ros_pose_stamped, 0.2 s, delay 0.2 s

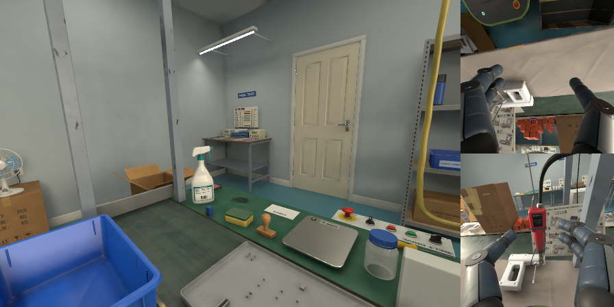R 401 -40 1088, 99 12 -10, 12 -99 -6, 67, tips 0 -43 145, 12 41 146, -12 42 146. L 266 281 924, 25 -7 -97, 28 96 0, 107, tips 0 63 145, 12 -62 147, -12 -61 147. Base. Camera 1039 -882 1139, -71 -69 -18, -69 72 -3
right_pose: {position: {x: 0.4011, y: -0.0404, z: 1.0877}, orientation: {x: -0.742, y: -0.024, z: -0.667, w: 0.059}}
right_gripper: {position: 0.0669}
right_thumb: {thumb_x: 0.0000, thumb_y: -0.0426, thumb_z: 0.1453}
right_index: {index_x: 0.0115, index_y: 0.0414, index_z: 0.1464}
right_middle: {middle_x: -0.0115, middle_y: 0.0415, middle_z: 0.1465}
left_pose: {position: {x: 0.2660, y: 0.2805, z: 0.9238}, orientation: {x: 0.138, y: 0.982, z: -0.019, w: 0.130}}
left_gripper: {position: 0.1068}
left_thumb: {thumb_x: 0.0000, thumb_y: 0.0625, thumb_z: 0.1453}
left_index: {index_x: 0.0115, index_y: -0.0616, index_z: 0.1468}
left_middle: {middle_x: -0.0115, middle_y: -0.0612, middle_z: 0.1468}
base: {forward: 0.0000, left: 0.0000, turn_left: 0.000}

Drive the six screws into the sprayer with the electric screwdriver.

right_pose: {position: {x: 0.3880, y: -0.0419, z: 1.0917}, orientation: {x: -0.741, y: -0.024, z: -0.669, w: 0.060}}
right_gripper: {position: 0.0675}
right_thumb: {thumb_x: 0.0000, thumb_y: -0.0434, thumb_z: 0.1452}
right_index: {index_x: 0.0115, index_y: 0.0422, index_z: 0.1464}
right_middle: {middle_x: -0.0115, middle_y: 0.0418, middle_z: 0.1465}
left_pose: {position: {x: 0.2661, y: 0.2804, z: 0.9238}, orientation: {x: 0.138, y: 0.982, z: -0.018, w: 0.130}}
left_gripper: {position: 0.1069}
left_thumb: {thumb_x: 0.0000, thumb_y: 0.0631, thumb_z: 0.1452}
left_index: {index_x: 0.0115, index_y: -0.0615, index_z: 0.1464}
left_middle: {middle_x: -0.0115, middle_y: -0.0615, middle_z: 0.1466}
base: {forward: 0.0001, left: 0.0000, turn_left: 0.000}
